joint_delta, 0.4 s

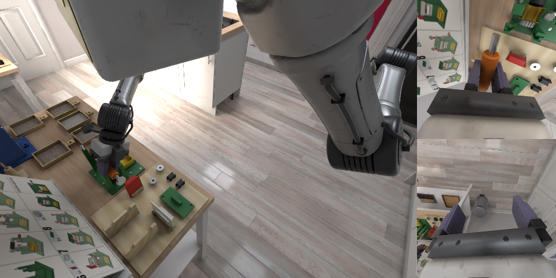R joints 34 20 -29 77 -145 96 -9, 575 -235 314, 3 7 -100, 52 -85 -5, 94. L joints 15 26 -128 115 15 -64 -134, -144 91 187, -44 -13 -89, 85 26 -46, 25. Torso joints 690. Base. Camera -111 -393 721, 41 56 -72, 82 -57 3

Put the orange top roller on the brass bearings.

L474673502522419589429475
